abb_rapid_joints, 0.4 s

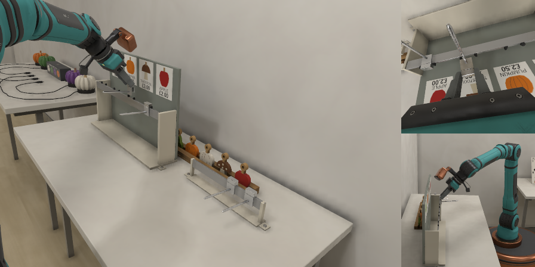R joints -32 5 93 -36 60 64, 749 296 1024, 61 -22 -76, 33 94 0, 29. Camera -36 -448 1271, 81 45 -38, 50 -86 7
MoveAbsJ [-32.0,5.0,92.9,-36.2,59.5,63.9], vmax, fine, tool0;
g_MoveTo 28.9;

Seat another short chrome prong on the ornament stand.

MoveAbsJ [-32.1,5.7,92.0,-35.5,59.7,63.1], vmax, fine, tool0;
g_MoveTo 19.0;
